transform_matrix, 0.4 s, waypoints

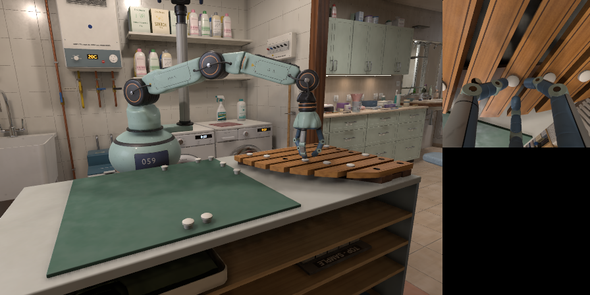R 530 467 71, 4 1 -100, 100 0 4, 33, tips 0 -24 146, 21 12 147, -21 12 147. Base. Camera 1193 -187 294, -88 42 -21, 43 90 -3
matrix: 0.001 0.999 0.038 0.530 1.000 -0.001 0.005 0.467 0.005 0.038 -0.999 0.071; gripper: 0.033; thumb: 0.000 -0.024 0.146; index: 0.021 0.012 0.147; middle: -0.021 0.012 0.147
base: 0.000 0.000 0.000

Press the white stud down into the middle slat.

matrix: 0.000 0.995 0.098 0.545 1.000 0.000 -0.001 0.468 -0.001 0.098 -0.995 0.049; gripper: 0.032; middle: -0.021 0.013 0.147
